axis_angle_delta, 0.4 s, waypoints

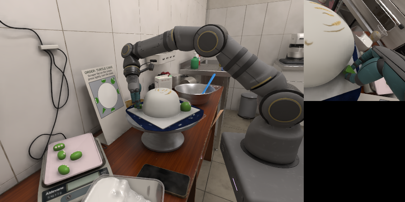R 494 -69 955, -10 -1 -99, -15 99 0, 3, tips 13 28 104, 13 51 105, 5 37 56. Base. Camera 324 469 1182, 20 -91 -35, -98 -20 -3

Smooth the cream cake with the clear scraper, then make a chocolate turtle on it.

position: -0.1 0.0 -0.7; rotation: -0.75 0.22 -0.62 0.1; gripper: 0.1; thumb: 0.1 0.6 -0.2; index: 0.1 -0.6 -0.1; middle: 0.0 0.0 0.0
base: 0.0 0.0 0.0
